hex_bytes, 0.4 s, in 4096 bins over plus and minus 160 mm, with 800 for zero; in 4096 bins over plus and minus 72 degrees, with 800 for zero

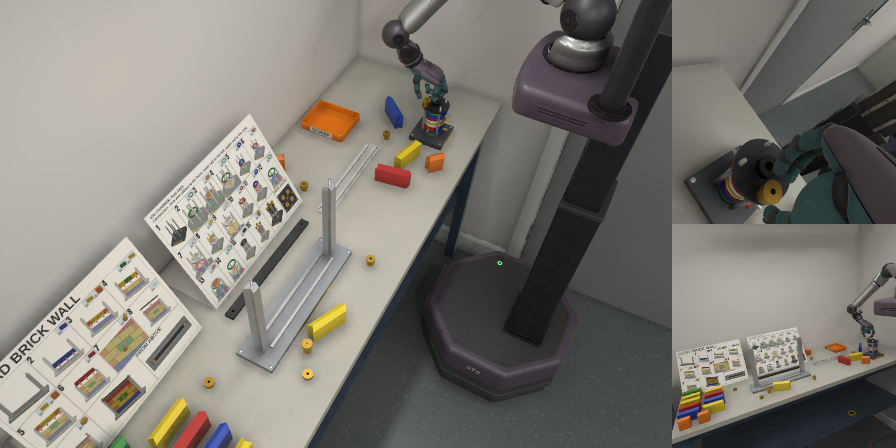R 280 1094 1447, -1 100 0, 100 1 -9, 30, tips 15 24 124, 24 70 125, 6 69 125, -10 40 66, -22 39 59. Base. Camera 1258, 0 76 65, 100 0 0

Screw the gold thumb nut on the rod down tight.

8018078018067FC2BAAEE800800800800800800800800800800800800800800800800800800
